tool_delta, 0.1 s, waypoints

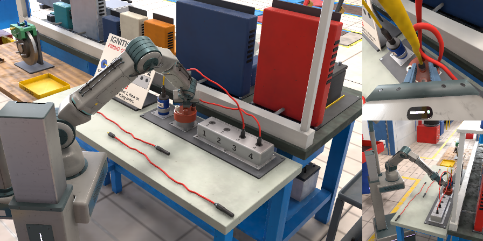R 33 860 1673, -1 70 72, 100 -1 2, 30. Base. Camera 983, 1 49 87, 100 -1 0

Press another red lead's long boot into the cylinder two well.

R494491465500499500500 B500500500
